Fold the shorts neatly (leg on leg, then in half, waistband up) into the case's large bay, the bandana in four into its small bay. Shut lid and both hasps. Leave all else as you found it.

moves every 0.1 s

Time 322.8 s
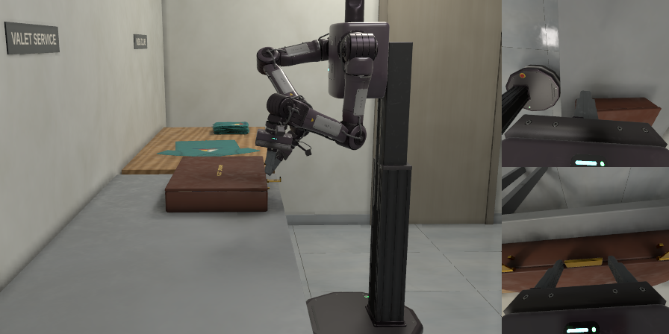C512 R516623795442582500501500400086e519516838 L513600694482598505402482499000e588578745

hold
hold
R501500502
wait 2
R501499501
hold
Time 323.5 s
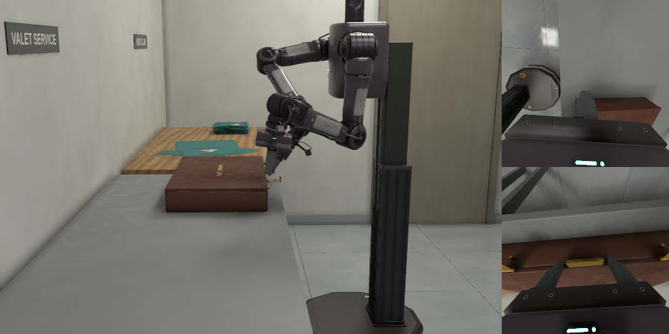C512 R516623796442582500501500400086e519516839 L513600694482598505402482500000e588578746

R501498501 L501499502
R503495501 L499500509
R506491501 L497501518
R508487501 L495502526
R509485501 L494502531499500501500
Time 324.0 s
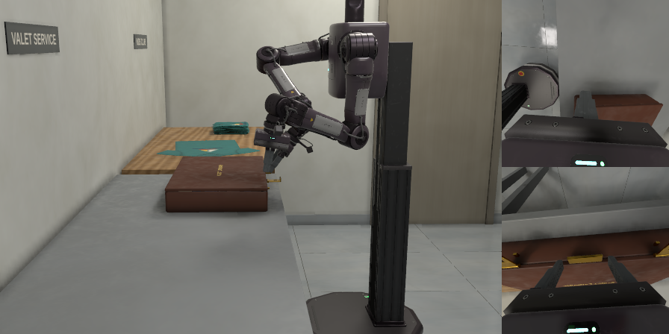C512 R518620796443582500501500400086e519515839 L511601701482598505402482500000e591578747

R509486501 L493503536
R508489501500500500460 L492503539
R506492503500500499460e499492499 L490504543500500501500e514501490
R506494507500500499460e499489500 L489504546499500502500e512501486
R507496513500500498500e498490507 L489505548e507501485
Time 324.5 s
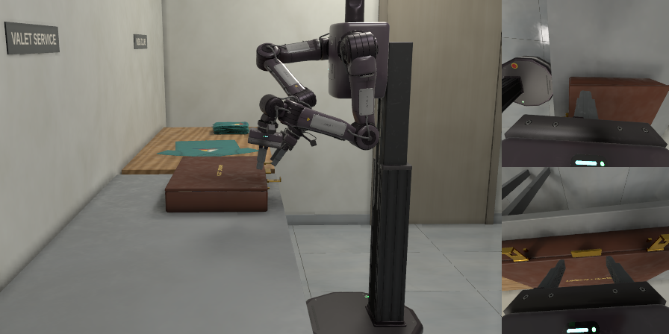C512 R521614797443583500501500400071e518512838 L506604723481598503402481500000e600578743

R507496518500500497460 L489505550500500501500
R506497523500500496460 L488505551499500502500
R506497527500500496460 L488504551
R507497529500500495472 L488505549500500501500
R506498529500500495500 L488505548500500501500
